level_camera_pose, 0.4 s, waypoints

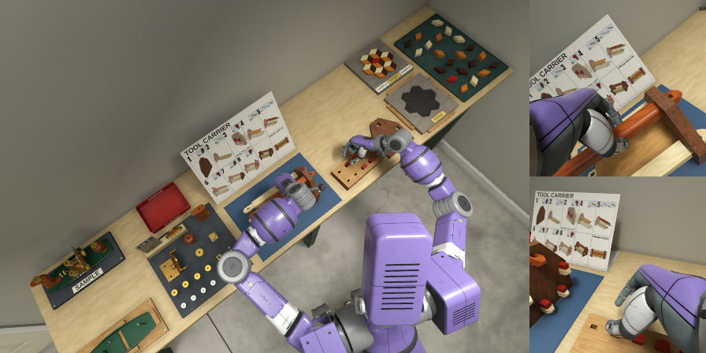R 241 1253 560, -40 86 -32, -63 0 78, 15, tips 15 26 124, 15 68 125, 6 43 74, -10 40 66. L 1 1193 408, 2 100 -3, 52 -4 -85, 18, tips 17 -34 125, 22 -68 125, 3 -66 124, -10 -40 66. Base. Camera 1349, -7 93 36, 100 8 0
R560813390460586468437500578015t500500500i500500500m500500500r500500500 L500798352502600497552496415018t500500500i500500500m500500500r500500500 B500500500

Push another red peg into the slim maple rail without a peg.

R563818390461587468437500577015i500499500m500501500 L500798352502600497552496415003t501472488i499514496m501513494r500500499
